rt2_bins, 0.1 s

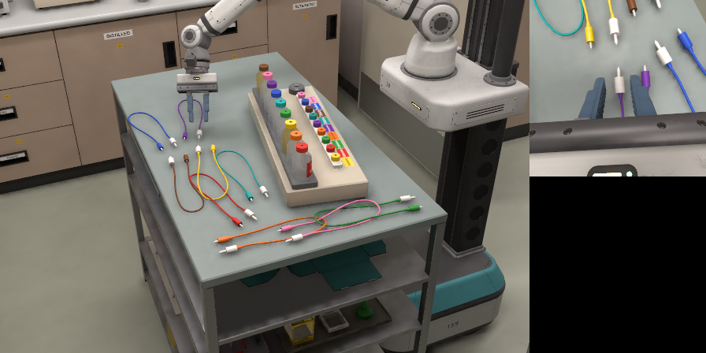R 747 -97 55, 21 53 -82, 94 -35 1, 30. Base. Camera 1173 1487 924, -30 -78 -55, -92 38 -3

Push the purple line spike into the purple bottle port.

0 128 128 120 128 128 128 186 128 128 128
